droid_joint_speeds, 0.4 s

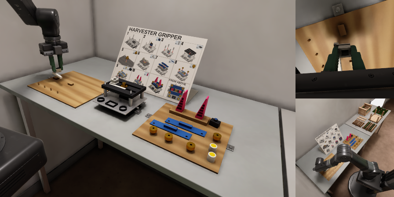R joints -26 50 79 0 51 -40, 579 183 66, 0 0 -100, 91 -41 0, 23. Torso joints 485. Base. Camera -116 -477 399, 85 24 -47, 31 -95 7

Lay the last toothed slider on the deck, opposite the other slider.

[0.24, -0.21, 0.20, 0.00, 0.01, 0.80, 1.00, 0.000, 0.000, 0.000, 0.000]
